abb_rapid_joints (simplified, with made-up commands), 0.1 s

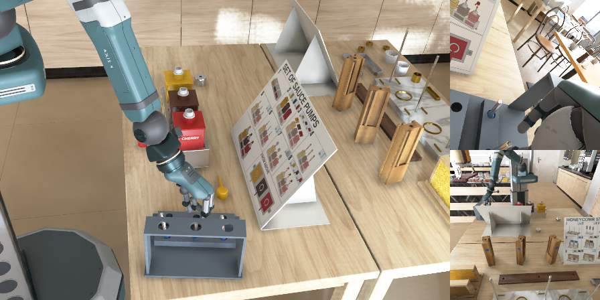R joints 59 50 106 -13 0, 366 -489 915, 0 0 -100, 51 -86 0, 12, tips 16 28 125, 15 66 126, 7 44 74. Torso joints 759. Base. Camera 24 -1144 1723, 41 65 -64, 88 -48 7
MoveAbsJ [59.5,50.2,105.6,-12.7,0.2], v10, fine, tool0;
g_MoveTo 11.9;
Set_thumb [15.6,27.9,124.5];
Set_index [15.5,66.0,126.0];
Set_middle [6.5,43.6,74.1];
Set_torso [759.2];
Set_base [0.0,0.0,0.0];

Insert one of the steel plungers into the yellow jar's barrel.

MoveAbsJ [59.5,50.9,105.3,-13.2,0.1], v30, fine, tool0;
Set_thumb [15.5,27.9,124.5];
Set_index [15.4,65.8,125.9];
Set_middle [6.5,44.0,73.6];
